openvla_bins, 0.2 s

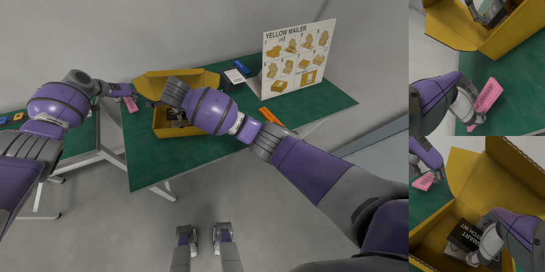R -104 -102 594, 0 52 85, -10 -85 52, 51, tips 16 12 124, 21 79 125, 3 78 125, -13 78 121. L -369 -170 672, -20 21 96, -85 45 -28, 34, tips 15 -21 124, 21 -72 126, 4 -68 125, -13 -64 122. Base. Head -4 59. Camera 1316, 0 -52 -86

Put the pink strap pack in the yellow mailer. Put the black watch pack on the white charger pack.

127 139 146 128 128 128 97 128 128 128 128 128 128 128 128 128 128 128 128 128 128 128 128 128 128 49 128 128 128 128 128 128 128 128 128 128 128 128 128 128 128 128 128
